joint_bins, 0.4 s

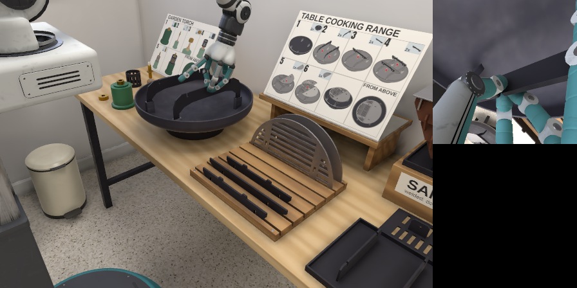R joints -6 57 81 6 64 92, 584 83 154, -37 6 -93, -1 -100 -6, 1, tips 0 -9 146, 100 -32 140, 6 6 146, -5 6 146, -100 -32 140. Torso joints 837. Base. Camera -51 -716 568, 54 65 -53, 77 -63 1

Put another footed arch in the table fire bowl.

128 132 127 128 126 128 4 128 128 128 128 128 128 128 128 128 128 128 128 128 128 128 128 128 128 128
